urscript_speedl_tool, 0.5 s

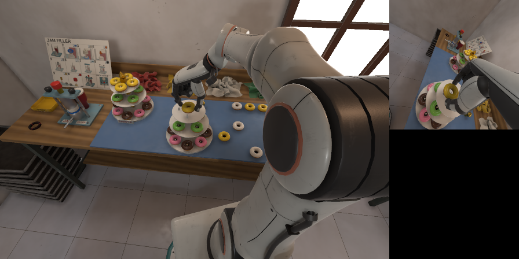R -24 472 531, 1 100 0, -91 1 41, 31, tips 21 30 177, 22 102 178, 9 62 99, -14 58 88, -30 57 79. Base. Camera 726, 0 76 65, 100 0 0

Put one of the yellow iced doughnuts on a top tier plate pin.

speedl(in_tool([0.006, 0.010, 0.017, 0.00, 0.00, 0.00]), a=5)
rq_move(201)
set_thumb([0.000, 0.000, 0.000])
set_index([0.000, 0.003, 0.001])
set_middle([0.000, 0.000, 0.005])
set_ring([0.000, -0.002, 0.005])
set_little([-0.001, -0.002, 0.002])
set_base([0.000, 0.000, 0.000])
